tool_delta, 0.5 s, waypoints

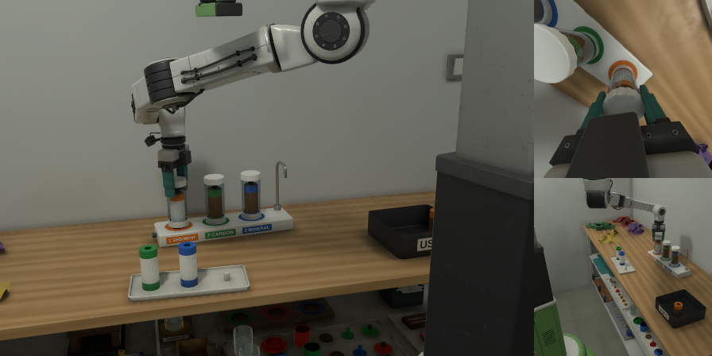R -264 462 1463, 0 100 0, -37 0 -93, 58. Base. Camera 613, 0 28 96, 100 2 0

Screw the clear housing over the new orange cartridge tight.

R500500499500500512515 B500500500
